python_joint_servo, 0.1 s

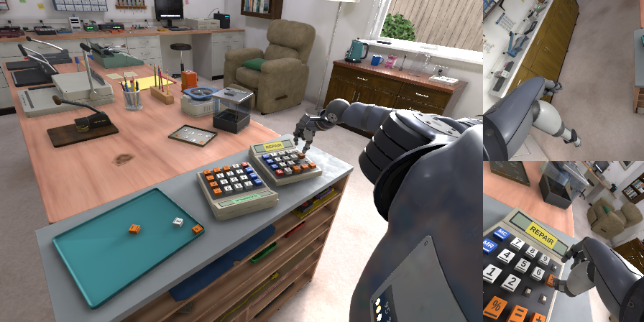R joints 104 138 -109 101 57 -45 32, 169 -744 67, 4 -7 -100, 55 -83 8, 23, tips 15 21 124, 15 73 126, 6 44 69, -10 41 61, -22 40 56. L joints 87 51 -60 120 68 -99 61, 503 197 294, 0 0 -100, -100 0 0, 96, tips 15 12 123, 21 -106 124, 4 -106 125, -13 -107 122, -28 -104 102. Torso joints 616. Base. Camera 255 123 534, 13 -83 -55, -98 -19 6
right.servo_j([1.819, 2.400, -1.899, 1.756, 1.000, -0.794, 0.550])
right.gripper.move(0.023)
right.move_thumb(0.015, 0.021, 0.124)
right.move_index(0.015, 0.073, 0.126)
right.move_middle(0.006, 0.044, 0.069)
right.move_ring(-0.010, 0.041, 0.061)
right.move_little(-0.022, 0.040, 0.056)
left.servo_j([1.526, 0.894, -1.055, 2.096, 1.186, -1.725, 1.060])
left.gripper.move(0.096)
left.move_thumb(0.015, 0.012, 0.123)
left.move_index(0.021, -0.106, 0.124)
left.move_middle(0.004, -0.106, 0.125)
left.move_ring(-0.013, -0.107, 0.122)
left.move_little(-0.028, -0.104, 0.102)
torso.move(0.616)
base.move(0.000, 0.000, 0.000)

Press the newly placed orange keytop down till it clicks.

right.servo_j([1.846, 2.391, -1.913, 1.733, 0.972, -0.765, 0.554])
right.gripper.move(0.031)
right.move_thumb(0.015, 0.015, 0.124)
right.move_index(0.015, 0.078, 0.125)
right.move_middle(0.007, 0.043, 0.074)
right.move_ring(-0.010, 0.040, 0.065)
right.move_little(-0.022, 0.040, 0.058)
